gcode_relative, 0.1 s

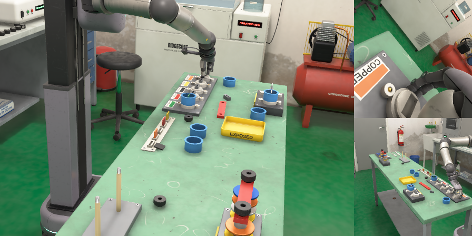R 459 54 25, 0 -1 -100, 10 100 -1, 43, tips 13 11 105, 20 67 106, 5 67 105, -8 36 47. Base. Camera 579 -1645 576, -12 91 -40, 99 16 6

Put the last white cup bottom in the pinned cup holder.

G91 G1 X0.0 Y0.1 Z-0.6 A0.0 B0.0 C0.0 S28.3
